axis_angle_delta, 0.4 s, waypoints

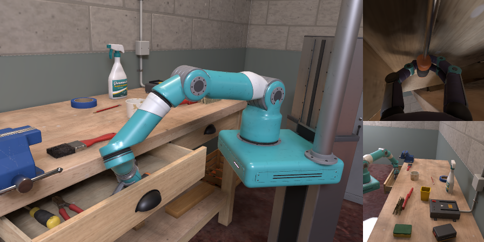R 478 52 743, -19 -59 -78, 87 -47 14, 16, tips 0 -15 121, 10 15 123, -10 15 123. Camera 478 843 1214, -16 -94 -30, -99 16 4

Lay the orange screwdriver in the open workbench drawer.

position: 0.0 0.0 -0.5; gripper: 0.2; thumb: 0.0 2.6 -1.5; index: 0.0 -2.1 -0.9; middle: 0.0 -2.1 -0.9
